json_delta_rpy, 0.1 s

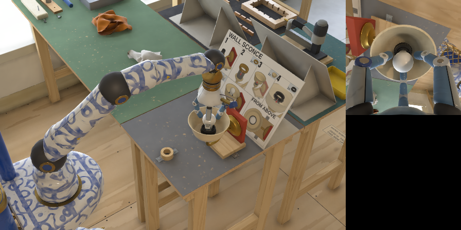R 591 -148 181, 0 0 -100, -97 24 1, 53, tips 0 -35 147, 30 17 146, -29 17 146. Base. Camera -164 -1002 1266, 42 60 -69, 82 -58 0

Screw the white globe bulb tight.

{"arm": {"position": {"x": 0.0, "y": -0.4, "z": 0.0}, "rotation": {"roll": -0.1, "pitch": 0.1, "yaw": 1.7}}}
